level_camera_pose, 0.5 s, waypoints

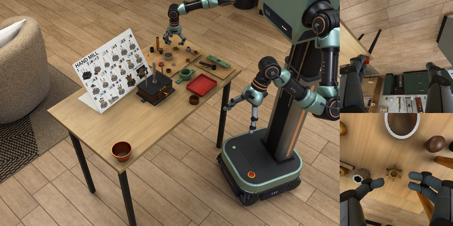R 3 1333 1856, 0 100 0, -97 0 25, 46, tips 0 -32 129, 12 31 131, -12 31 131. L 252 1031 934, -38 89 -23, 51 0 -86, 126, tips 0 75 145, 12 -74 147, -12 -74 147. Base. Camera 1382, -2 73 69, 100 2 0
R501833714500600500403500525046t500500500i500500500m500500500 L563758484462589477551500414126t500500500i500500500m500500500 B500500500

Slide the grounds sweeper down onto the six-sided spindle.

R502843714500600500408500538046t500500501m500499500 L563758483
